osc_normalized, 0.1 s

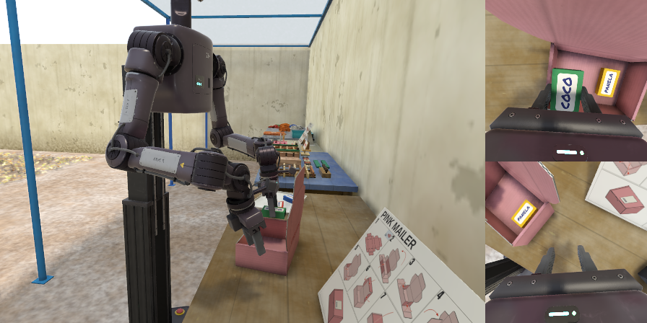R 415 -294 151, 23 28 -93, 69 -73 -5, 45. L 400 41 127, 17 1 -99, 4 -100 0, 54. Base. Camera 587 -1016 520, -28 94 -19, 96 29 2

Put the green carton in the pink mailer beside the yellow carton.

[0.001, -0.003, -0.001, 0.000, 0.000, 0.000, 0.19, 0.011, -0.023, -0.008, 0.000, 0.002, -0.017, 0.06, 0.000, 0.000, 0.000]
